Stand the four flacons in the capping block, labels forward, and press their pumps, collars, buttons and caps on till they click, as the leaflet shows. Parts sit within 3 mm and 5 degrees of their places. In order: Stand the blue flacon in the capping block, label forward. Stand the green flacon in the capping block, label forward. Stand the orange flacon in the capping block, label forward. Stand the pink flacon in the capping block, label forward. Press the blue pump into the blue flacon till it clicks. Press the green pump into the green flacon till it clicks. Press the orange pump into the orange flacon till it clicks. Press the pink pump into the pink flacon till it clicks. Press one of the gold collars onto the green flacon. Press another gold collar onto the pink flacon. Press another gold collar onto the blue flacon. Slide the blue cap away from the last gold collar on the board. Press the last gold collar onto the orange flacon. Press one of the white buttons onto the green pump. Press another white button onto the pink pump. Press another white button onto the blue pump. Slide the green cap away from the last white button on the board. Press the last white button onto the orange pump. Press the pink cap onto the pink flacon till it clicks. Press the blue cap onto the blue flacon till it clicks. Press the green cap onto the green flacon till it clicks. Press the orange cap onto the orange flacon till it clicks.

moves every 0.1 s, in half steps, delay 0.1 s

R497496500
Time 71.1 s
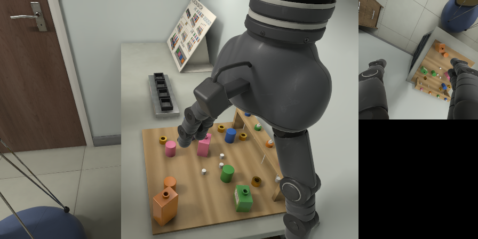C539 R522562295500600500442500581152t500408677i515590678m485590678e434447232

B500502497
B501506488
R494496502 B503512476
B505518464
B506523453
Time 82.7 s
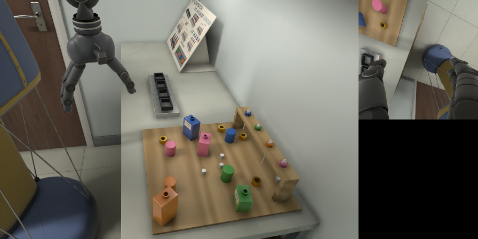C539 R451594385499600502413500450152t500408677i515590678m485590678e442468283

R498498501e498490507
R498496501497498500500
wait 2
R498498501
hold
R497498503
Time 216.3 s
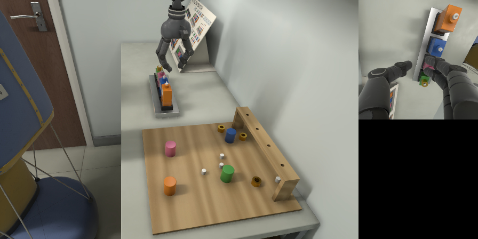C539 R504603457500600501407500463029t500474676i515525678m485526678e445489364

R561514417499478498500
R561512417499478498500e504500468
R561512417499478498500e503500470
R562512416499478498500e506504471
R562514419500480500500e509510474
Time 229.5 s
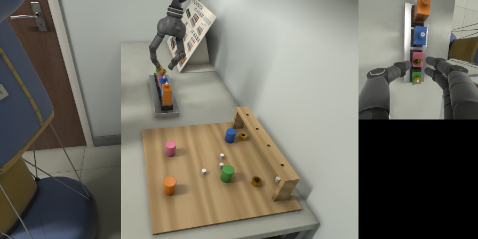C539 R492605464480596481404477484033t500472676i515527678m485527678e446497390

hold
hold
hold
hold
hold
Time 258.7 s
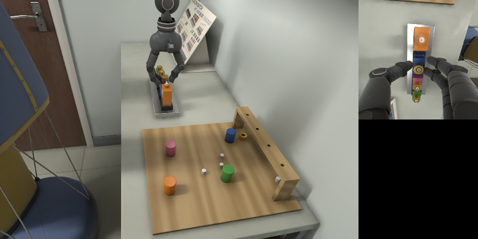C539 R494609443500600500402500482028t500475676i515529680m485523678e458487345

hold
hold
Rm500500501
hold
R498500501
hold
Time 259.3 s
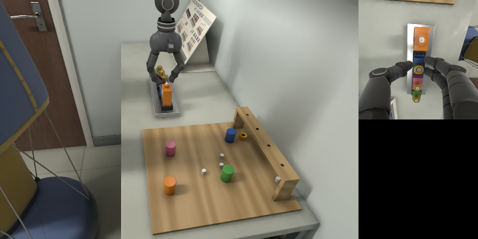C539 R494609443500600500402500482026t500475676i515524678m485523678e458487345

hold
Rm500500499
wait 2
R500488503m500501500
R500478503
R497472503
R495474504
R499482511
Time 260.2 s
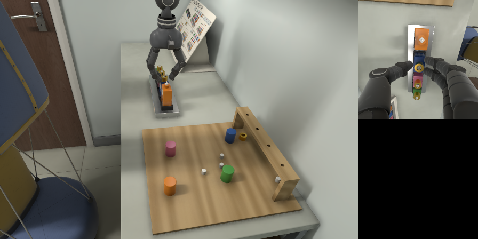C539 R494605443500600500402500482026t500475676i515524678m485524678e457485344

R500492518502500499500
hold
hold
hold
hold
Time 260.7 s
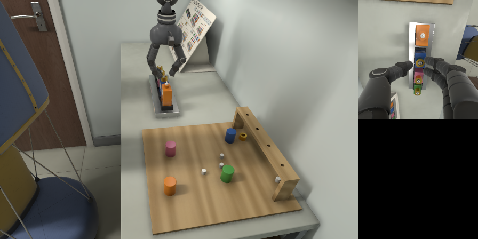C539 R494603445500600500402500482026t500475676i515524678m485524678e457484346

hold
Rt500508500i500491499m500492500
Rt500503499i500496499m500498500
Rt500516494i500487496m500488496
Rt500504500i500496500m500496500
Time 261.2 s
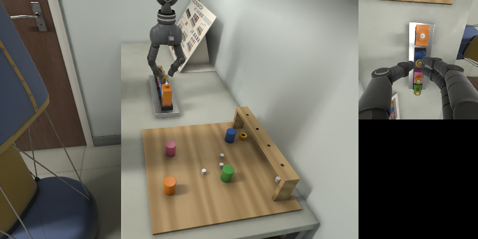C539 R494603445500600500402500482017t500480676i515519678m485520678e457484345

Rt500501502
Rt500498503i500500502m500500502
hold
Rt500517492i500487495m500487495
Rt500501500i500499500m500498500
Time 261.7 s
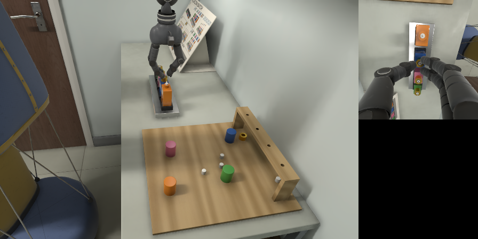C539 R494603445500600500402500482007t500485676i515514678m485515678e457484345

Rt500508497i500493498m500494498
R497500503t500492504i500505503m500504503
R497504503
R500510503
R500516503
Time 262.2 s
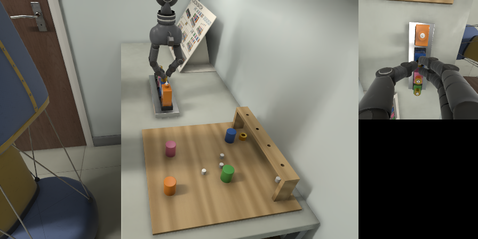C539 R494604445500600500402500482001t500487676i515510677m485511677e457485345

R497526503i500504501m500503501
R498536501i500505502
R501538502i500506503m500505503
R503536503497500500500i500508504m500506504
R503534503t500505498i500504503m500504503
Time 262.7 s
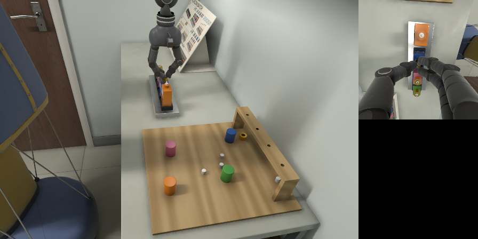C539 R493605445500600500402500482001t500485676i515509674m485509675e458486346

Rt500511496i500499501m500498501
Rt500517492i500493499m500493499
R501526502t500512494i500496499m500496499
R501516502t500496499i500507502m500506502e503504497
R501506502t500481502i500520504m500519504e499498496
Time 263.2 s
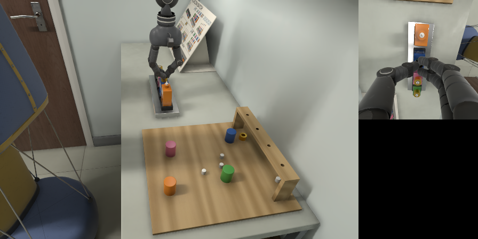C539 R494605445500600499402500482000t500491674i515508674m485508673e458486347

R498496501t500475503i500523505m500523505e499496496
R497482500i500525505m500525505e495492494
R497464497502502499500i500521503m500521503e488484492
R508448488502510499500i500508501m500508501
R521442476500518497500i500499500m500499500
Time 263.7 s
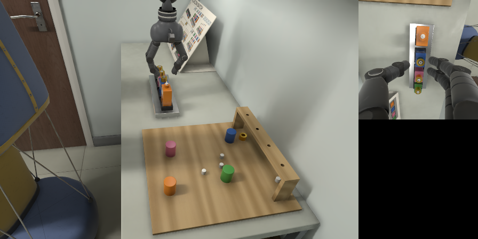C539 R495600444500600500401500484046t500467676i515536679m485536678e456483346

R539460460502530496500
R555486444503540495500i500496499
R563512432503546495500
R564522430503550495500m500499500
R563524432503550495500e515532450
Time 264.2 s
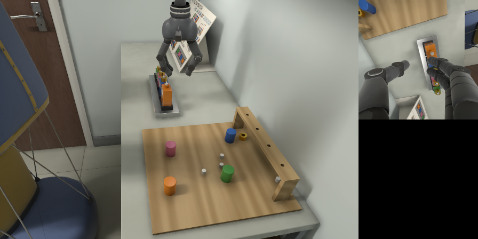C539 R508595430504600502402504518043t500467676i515532678m485533678e455483334

R563524432503550495500e513530451
R563524432503548495500e515536450
R564526430506548495500e515542447
R566526429506550495500e512542447
R564526430506550495500e513542451
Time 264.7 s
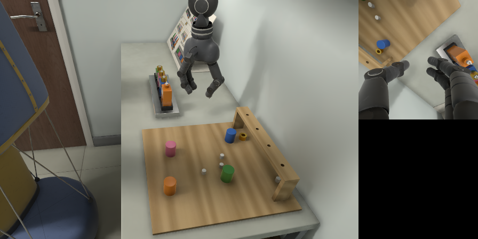C539 R526602410509600504421505560043t500467676i515532678m485533678e458492320

R562526435506548495500e511542455
R563526432508548493500e510544454
R558526439506544495500e510542460
R552528447507538496500e511540467
R538528464506528498500
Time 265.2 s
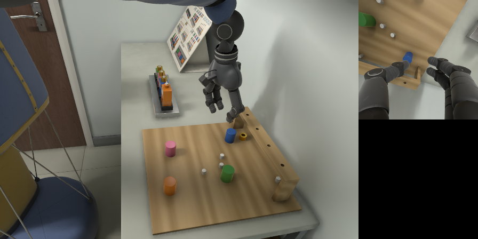C539 R543610392514599505454502589043t500467676i515532678m485533678e460503307

R524526476503518497500
R513518491500508497500
R506510498
R501504502499502498500
R498502501
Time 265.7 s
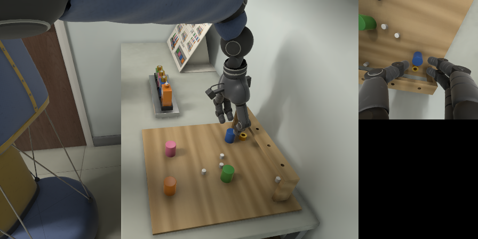C539 R549616387516598506465500594043t500467676i515532678m485533678e462509304

R497500503500500500500
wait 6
R497496503
hold
hold
hold
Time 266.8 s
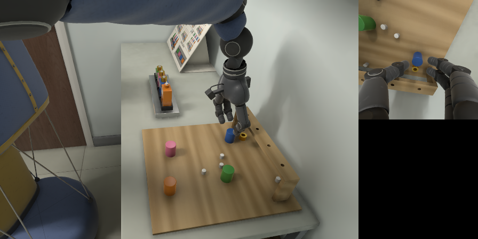C539 R548616387516598506465500594043t500467676i515532678m485533678e462509304

R502512499t500505500i500496500m500494499
R506526498
R506534500i500496500
R503530503502500499500t500505500i500496500m500496500
R501524504t500505500i500496500m500496500
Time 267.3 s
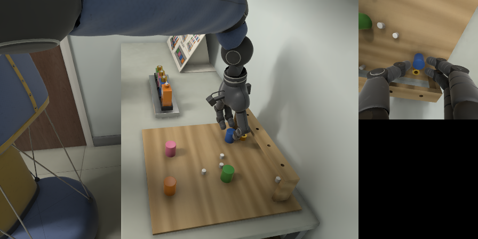C539 R550622386516599506466500594034t500471676i515528678m485527678e463512304

R500514503i500496500
R500504503t500505500i500496500m500496500
Rt500505500i500496500m500496500
Rt500499500i500496500m500496500
Rt500503499i500498500m500498500
Rt500509497i500494498m500495498
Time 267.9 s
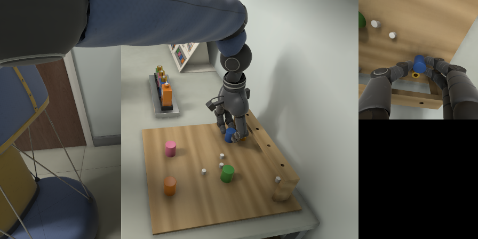C539 R550625387517598506466500594024t500476677i515523678m485522678e464515303

Rt500516494i500491497m500491497
Rt500516494i500490496m500490496
Rt500516494i500488496m500489496
R495498504t500515495m500488496
R488494516
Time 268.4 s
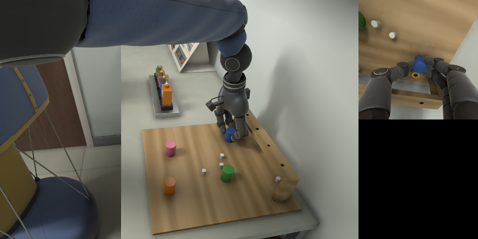C539 R550625386517598506466500594021t500479676i515523678m485522678e464515303

R478492530e505496517
R472494541e504494520
R467496545
R466496546498500501500
R468498542
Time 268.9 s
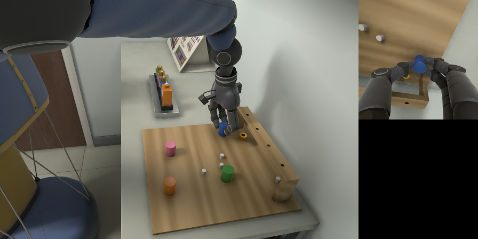C539 R545624394517598506465500594021t500479676i515523678m485522678e465513306

R472502538
R478502530
R487500519
hold
hold
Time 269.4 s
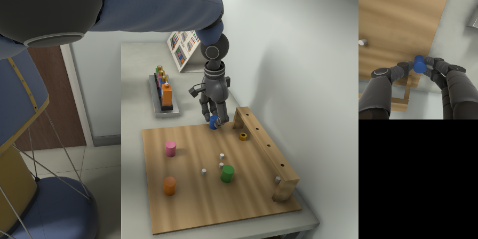C539 R539625403516599506466500594021t500479676i515523678m485522678e466513311

hold
Rt500507497i500494498m500494498
Rt500501500i500499500m500499500
Rt500498500i500502500m500502500
Rt500498500i500503500m500503500
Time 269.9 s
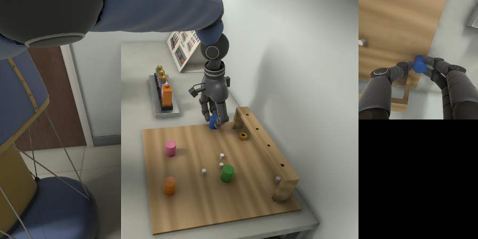C539 R539625403516599506465500594023t500477677i515524678m485522678e466513311

Rt500497500i500504500m500504500
Rt500491500i500508500m500508500
Rt500491500
Ri500504500
hold
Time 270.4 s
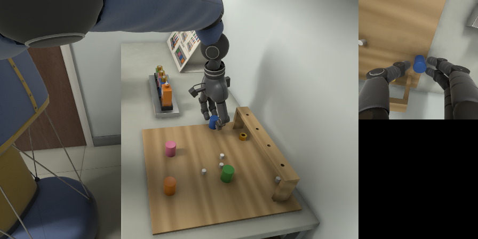C539 R539625403516599506465500594041t500468677i515532678m485531678e466513311

Rm500501500
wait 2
R496486501
R492466499
R490450498e487474498
R490444498e486470499
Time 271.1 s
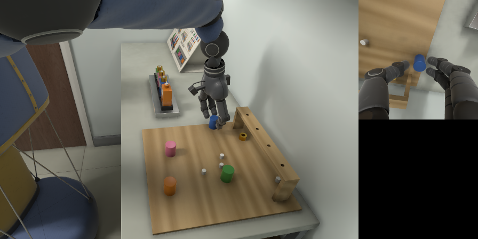C539 R538622403516599506465500594042t500467677i515532678m485532678e465511310

R492454499
R496474501
R497490503
hold
hold
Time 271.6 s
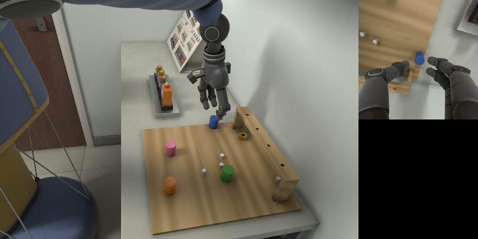C539 R537613402516599506465500594042t500467677i515532678m485532678e462506309

R500486494506498495500t500504500i500496500m500496500
R507478483512496489500t500505500i500495500
R513488467522492483500t500505500i500495500m500495500e467514404
R521504460531490478500t500501500i500499500m500499500e457538373
R526512456534488472500t500508498i500494499m500494499
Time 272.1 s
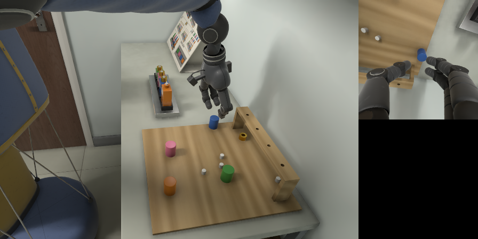C539 R539611398523596515462495593034t500471677i515528678m485528678e458506298

R529518454537488470500t500502500i500498500m500499500
R530522455539488469500t500507498i500494499m500495499
R533526453540490467500t500516494i500487496m500487496
R531526457538490467500t500498501i500501501m500500501e441616384
R531526462533492468500i500504501e448610407
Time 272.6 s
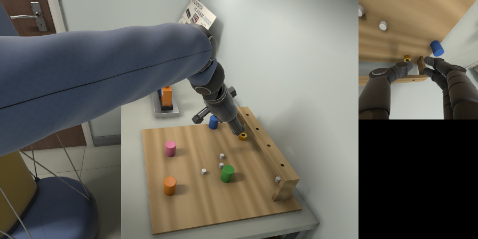C539 R547615387543577547449478583019t500480674i515521677m485522677e445529262

R528522478527494473500e464592438
R525522489518496481500
R518518500512498489500
R510510505508498493500
R502502506
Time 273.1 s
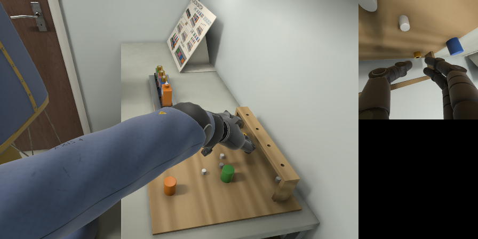C539 R555621381554556563440472575028t500474677i515525678m485524678e437548248

hold
R500500503
hold
hold
hold
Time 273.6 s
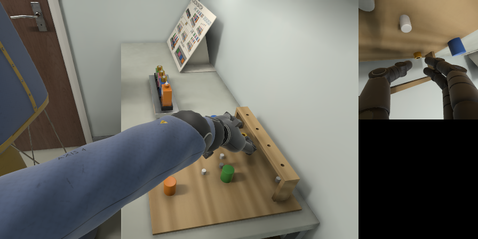C539 R556622381554554564440472575028t500474677i515525678m485524678e437550248

R506506513
R516514521498502501500
R521520527
R519520528
R515518524
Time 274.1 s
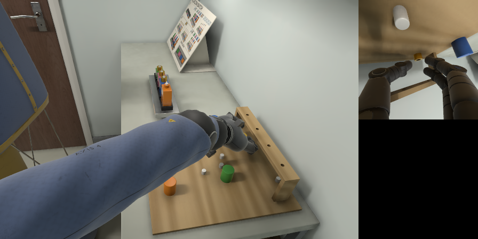C539 R559625385554555564440472575028t500474677i515525678m485524678e441551252

R510512518
R504504510
hold
hold
Rt500498501
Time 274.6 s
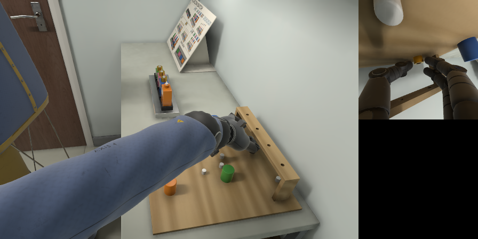C539 R562628388555555563440472575027t500475676i515525678m485524678e444553255

Rt500503501i500496500m500494500
R498498504t500504501
R498496504i500496500e500500500
Rt500505500i500496500m500494500e500500500
Rt500506500i500496501m500494500
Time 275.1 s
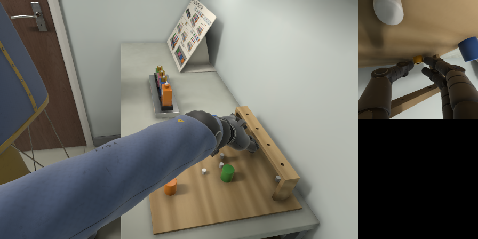C539 R562628389554555563440472575019t500479677i515521678m485519678e445553255

Rt500501500i500501500m500494500
Rm500494500
R496496501t500499499i500500499m500494500
R483494496m500494499
R470490490t500504499i500498499m500499499
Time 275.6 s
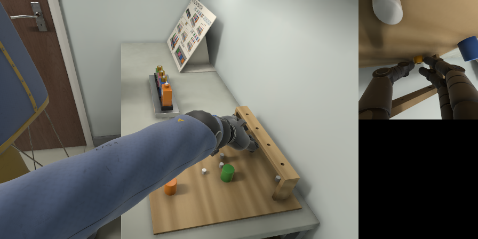C539 R562628388554555563440472575014t500480677i515522678m485511679e445553255

R460492485t500507498i500495499m500498498e473500473
R457496482t500509497i500494498m500498498e472498474
R456500483e472500474
R460498485t500506498i500493498
R468498488i500492498m500499500
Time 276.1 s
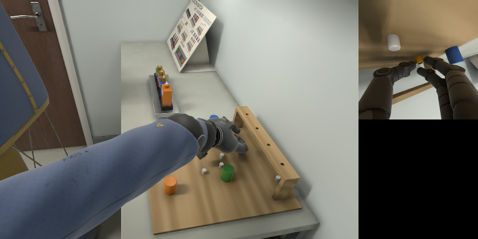C539 R552627384555555563441472575009t500483676i515522678m485507676e437552248

R476504491m500499500
R487502498
R494498502500498500500i500491497
Rm500499500
hold
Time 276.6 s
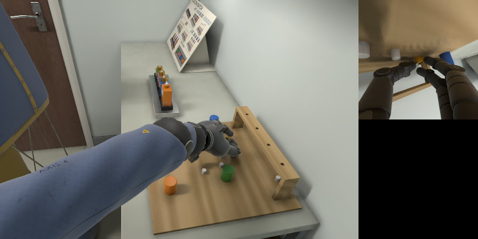C539 R547628382554555564440472575008t500483676i515522678m485506676e434552245

Rt500504499i500494499
Rt500501500i500499500
Rt500499500i500501500m500502500
Rt500498500i500502500m500504500
Rt500496499i500503499m500505500
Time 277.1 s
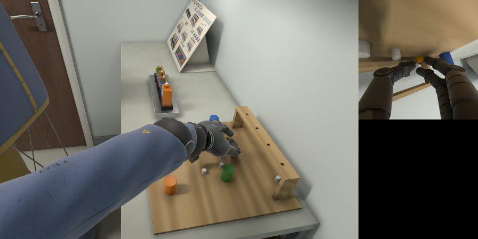C539 R547627382554555564440472575009t500483677i515523679m485505676e434552245

Rt500494500i500505500m500508501
Rt500490500i500508500m500517502
Ri500505500m500517502
Ri500501500
Ri500497499
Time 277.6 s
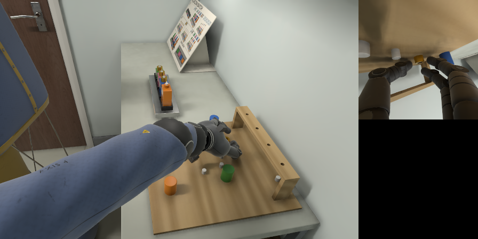C539 R547627382554555564440472575030t500473676i515531678m485521678e434552245

Ri500497500
Rt500498501m500501500
R496494498m500501500
R485484483
R475474471500502500500t500499500
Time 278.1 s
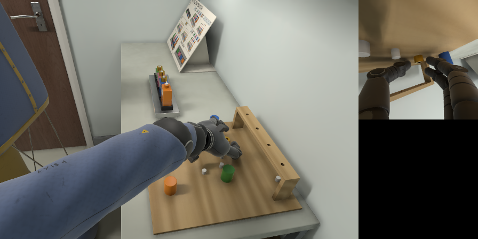C539 R546627381554555564440472575034t500470677i515528678m485527678e434552245

R472470471
R477476480t500501500
R488486489
R495492497
hold
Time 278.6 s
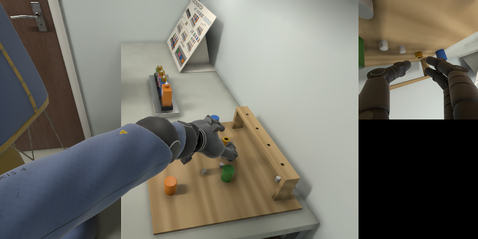C539 R541622375555555563441472575034t500471677i515528678m485528678e426551239

R497496500
hold
hold
hold
R493488498492500509500t500502499i500498499m500498499e506470510
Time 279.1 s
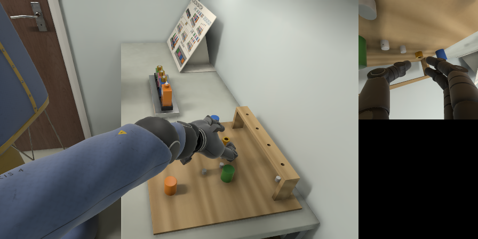C539 R541622375555555563441472575034t500471677i515528678m485528678e426551239

R492480497483502517500t500507498i500494499m500495499
R500478506473504527500t500504499i500497499m500497499
R507484517465506536500t500509497i500493498m500493498
R515488524462508539500t500497501i500501501m500501501e588428604
R517492522462508539500i500502501m500502501e592456611
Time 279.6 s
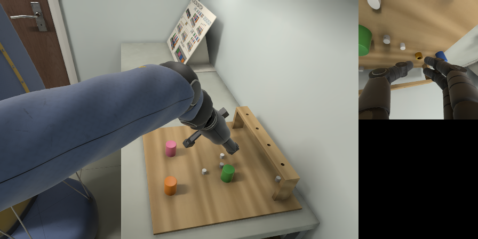C539 R541619376542577549449475582021t500478675i515522677m485522677e434535249

R515494524462508536500e588454622
R514494525462508533500e582442636
R514494525464508532500e574440645
R514498525465508530500e567450649
R514504525466508528500e561464651
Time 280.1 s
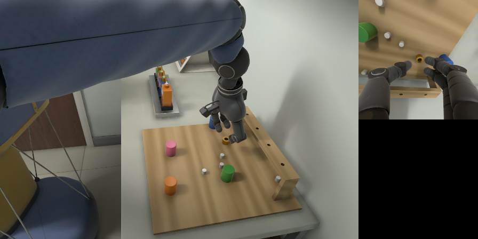C539 R545618380516597520460488591030t500473677i515525678m485525678e456521281

R511508522472506522500e549468641
R509516516478504517500e532470618
R505514509485504510500e520480584
R501508504e513494545
R498504501e507504517
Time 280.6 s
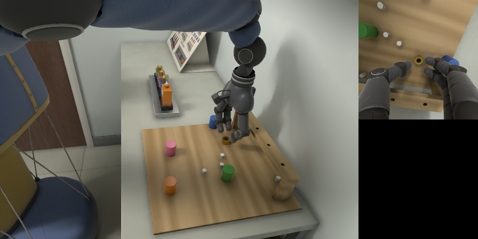C539 R547622384500600501466499594030t500473677i515525678m485525678e466512312

Re507508508
R497500503
R497498503498500501500
hold
hold
